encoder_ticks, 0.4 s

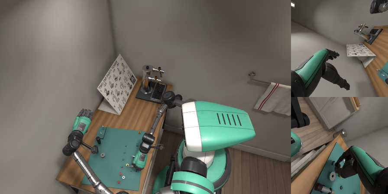R joints 63 38 -86 124 52 -52 -18, 338 56 837, 31 4 -95, -15 99 -1, 5, tips 15 32 124, 16 58 126, 7 45 63, -10 41 57, -22 41 51. L joints 88 30 -57 66 122 -60 -76, 642 31 1162, 42 -50 -76, 14 86 -49, 96, tips 15 12 123, 21 -106 124, 4 -106 125, -13 -107 122, -28 -104 102. Torso joints 253. Base. Camera 169 501 2084, 18 -62 -76, -95 -30 2
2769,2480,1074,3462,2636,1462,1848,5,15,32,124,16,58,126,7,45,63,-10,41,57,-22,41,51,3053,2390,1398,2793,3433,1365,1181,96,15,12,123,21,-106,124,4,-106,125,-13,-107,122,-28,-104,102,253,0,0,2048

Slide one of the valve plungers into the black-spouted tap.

2813,2643,1105,3506,2761,1467,1724,0,16,46,119,19,42,120,7,45,63,-10,42,56,-22,42,51,3053,2390,1398,2794,3433,1365,1181,96,15,12,123,21,-106,124,4,-106,125,-13,-107,122,-28,-104,102,253,0,0,2048
